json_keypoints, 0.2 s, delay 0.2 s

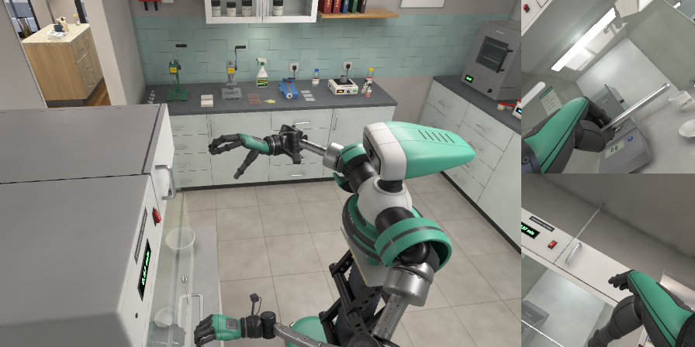R 511 -49 1536, 81 25 -53, 54 7 84, 96, tips 15 -12 123, 21 106 124, 4 106 125, -12 107 121, -28 104 102. L 630 195 1059, 81 1 -58, -58 1 -81, 0, tips 15 -44 123, 21 -52 125, 3 -47 124, -12 -54 120, -28 -59 109. Camera 525 748 2081, -12 -80 -59, -99 13 2
{"right": {"points": [413.5, -78.4, 1600.3, 479.5, -52.8, 1487.4, 541.6, -44.9, 1585.0], "thumb": [15.0, -12.1, 123.1], "index": [21.0, 105.7, 124.2], "middle": [4.0, 106.2, 125.3], "ring": [-12.2, 107.4, 121.4], "little": [-28.1, 104.4, 102.2]}, "left": {"points": [532.8, 194.7, 1128.9, 624.3, 195.5, 1050.6, 636.0, 195.4, 1066.9], "thumb": [15.1, -44.4, 122.6], "index": [21.3, -52.4, 125.2], "middle": [3.0, -46.8, 123.7], "ring": [-12.4, -53.9, 120.4], "little": [-27.7, -59.4, 109.4]}}

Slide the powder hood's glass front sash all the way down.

{"right": {"points": [412.8, -78.0, 1600.4, 478.9, -52.4, 1487.5, 540.9, -44.5, 1585.2], "thumb": [14.9, -12.0, 123.1], "index": [21.1, 105.6, 124.3], "middle": [3.9, 106.3, 125.3], "ring": [-12.2, 107.2, 121.4]}, "left": {"points": [531.1, 195.1, 1124.7, 622.5, 195.7, 1046.3, 634.2, 195.7, 1062.5], "thumb": [20.6, -75.3, 104.6], "index": [19.6, -31.5, 114.6], "middle": [5.0, -37.8, 118.7], "ring": [-11.6, -52.0, 119.4], "little": [-26.8, -54.7, 108.4]}}
